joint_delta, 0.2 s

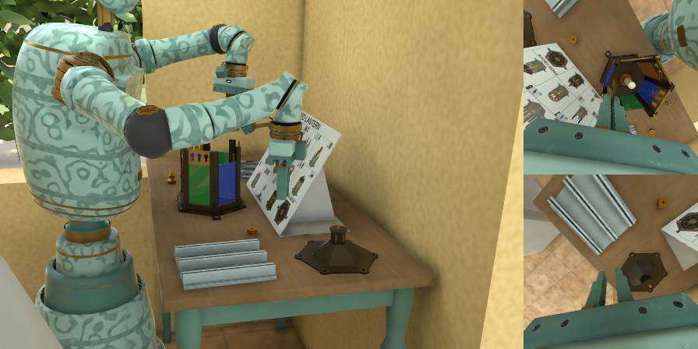R joints 80 56 -62 93 125 -127 -88, 519 -358 963, 0 0 -100, 26 97 0, 17. L joints 112 21 -91 107 140 -106 -9, 406 28 1039, -7 -5 -100, -78 62 2, 3. Torso joints 293. Base. Camera 416 -1448 1336, 5 95 -29, 100 -4 2

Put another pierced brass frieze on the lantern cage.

R500500500501500500500500 L453469516500458504431497 B500500500
